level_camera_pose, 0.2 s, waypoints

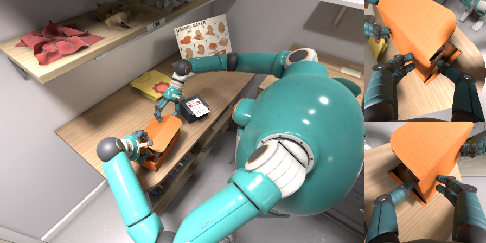R -67 653 579, -33 79 -52, -77 -54 -34, 45, tips 0 -32 146, 12 30 147, -12 30 147. L -139 651 431, 24 79 57, 16 55 -82, 44, tips 0 32 146, 12 -31 146, -12 -29 147. Base. Camera 1582, 1 76 65, 100 -2 0
R483663395467579448423446466045t500500500i500500500m500500500 L465663358524579557516555418044t500500500i500500500m500500500 B500500500

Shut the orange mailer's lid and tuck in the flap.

R484664394467579448425445465042t500502499 L466664358523578558514556418041t500498499i500503500m500499500
